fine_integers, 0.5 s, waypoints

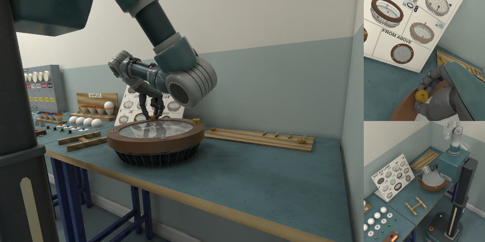R 372 5 103, 0 1 -100, 93 -36 0, 18, tips 15 30 124, 24 62 126, 6 64 125, -10 43 56, -22 42 51. Base. Camera -248 -545 249, 82 54 -21, 54 -84 -5
37206,464,10254,-25879,-17700,-48,1773,1511,3028,12420,2357,6223,12564,585,6378,12504,-993,4308,5588,-2174,4158,5055,0,0,0

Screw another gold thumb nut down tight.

37196,453,10252,-22413,-21922,-19,2151,1441,2785,12430,2380,6429,12601,585,6516,12518,-1024,4248,5616,-2137,4160,5053,-8,2,1
